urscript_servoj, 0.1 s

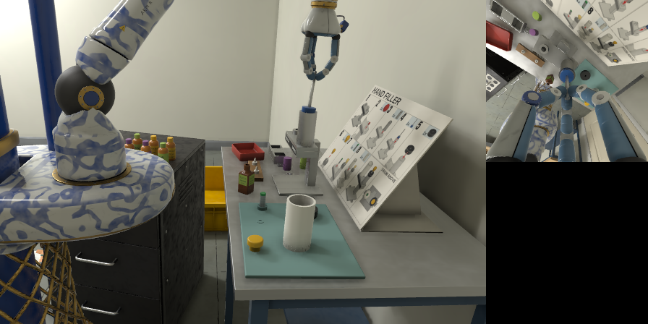R joints -26 32 -21 62 10 90 91, 564 127 1116, -3 -2 -100, 11 -99 2, 3, tips 0 -9 146, 9 5 146, -8 4 146. Torso joints 518. Base. Camera 296 -801 1234, 11 93 -35, 99 -9 5
servoj([-0.4605, 0.5574, -0.3648, 1.0866, 0.1734, 1.5632, 1.5954])
rq_move(250)
set_thumb([0.000, -0.009, 0.146])
set_index([0.009, 0.005, 0.146])
set_middle([-0.008, 0.004, 0.146])
set_torso([0.518])
set_base([0.000, 0.000, 0.0000])

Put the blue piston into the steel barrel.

servoj([-0.4661, 0.4917, -0.3650, 1.2011, 0.1805, 1.4675, 1.5802])
rq_move(255)
set_thumb([0.000, 0.001, 0.141])
set_index([-0.005, -0.003, 0.138])
set_middle([0.006, -0.003, 0.138])
set_base([0.000, 0.000, 0.0001])
